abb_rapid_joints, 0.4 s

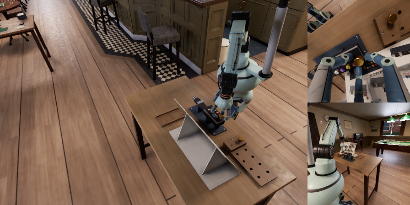R joints -39 35 86 -6 53 14, 428 353 135, 1 0 -100, 88 48 1, 34, tips 0 -25 147, 22 13 147, -21 13 147. Torso joints 277. Base. Camera 1092 913 1003, -30 -68 -67, -88 47 -8
MoveAbsJ [-38.9,34.5,85.9,-6.2,53.2,13.6], vmax, fine, tool0;
g_MoveTo 34.3;
Set_thumb [0.0,-25.2,146.7];
Set_index [21.9,12.6,147.0];
Set_middle [-21.5,12.9,146.6];
Set_torso [277.2];
Set_base [0.0,0.0,0.0];

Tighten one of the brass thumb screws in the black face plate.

MoveAbsJ [-38.8,34.6,86.0,-6.1,53.1,-38.2], vmax, fine, tool0;
g_MoveTo 34.5;
Set_index [21.9,12.7,147.0];
Set_middle [-21.6,13.0,146.5];
Set_base [0.0,-0.1,0.0];
